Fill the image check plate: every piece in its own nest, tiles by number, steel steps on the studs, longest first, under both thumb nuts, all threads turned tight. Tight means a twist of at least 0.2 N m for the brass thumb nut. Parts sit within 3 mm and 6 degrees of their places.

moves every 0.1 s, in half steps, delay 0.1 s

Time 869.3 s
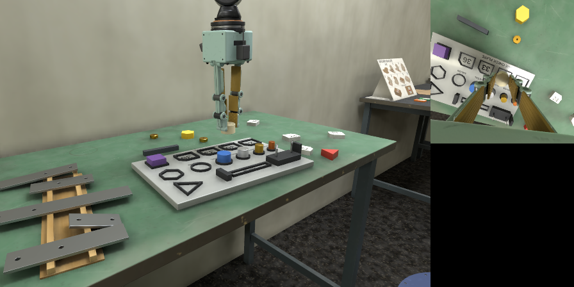C518 R510552452501600501566498575041e603394445

R443500380
R446500388
R451504401
R461512424
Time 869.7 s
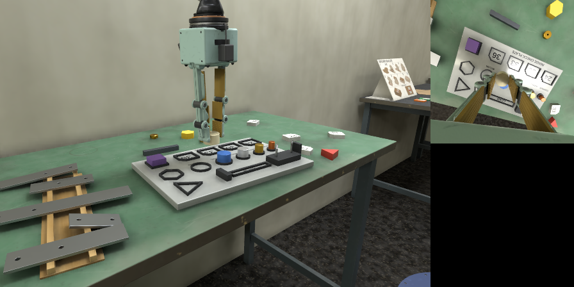C518 R499552427502600501566498575041e596400431

R474526448
R485536472
R494536489
R497528496
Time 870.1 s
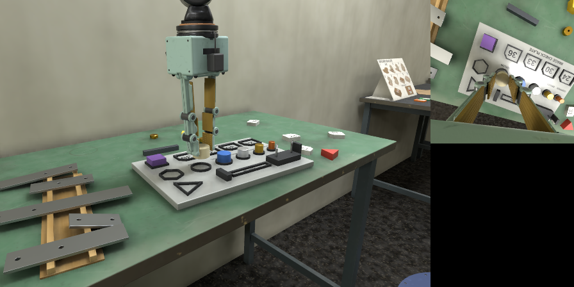C518 R494558417501600501566499575041e591407424

R500514500
R500506500
R500502500
hold
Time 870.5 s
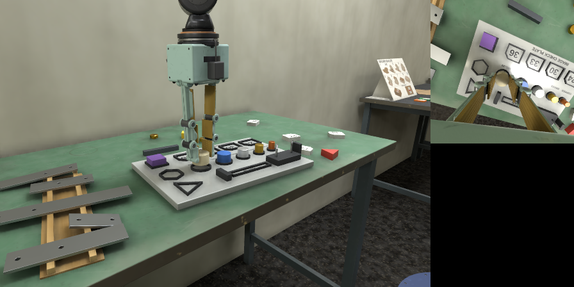C518 R494561417500600500566500575041e590408424

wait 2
R500502500
R500504500
R500506500
R500508500
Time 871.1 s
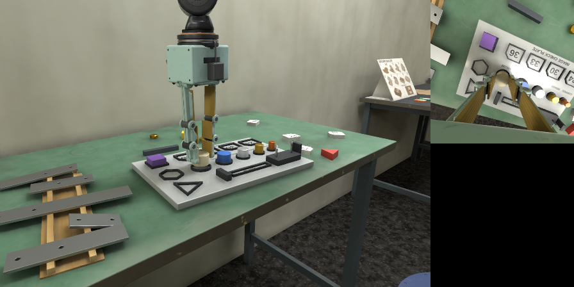C518 R494561417500600500566500575041e590408424

R500510500
R500512500
R500510500
R500506500
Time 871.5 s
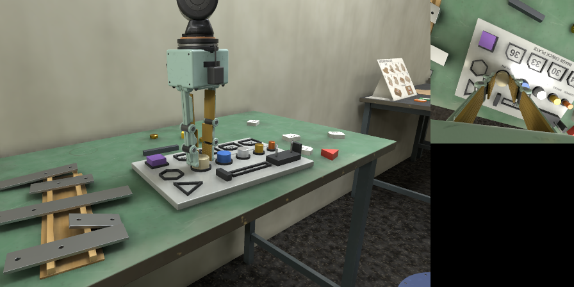C518 R494564417500600500566500575041e589410424

R502502500
R500502500
hold
hold
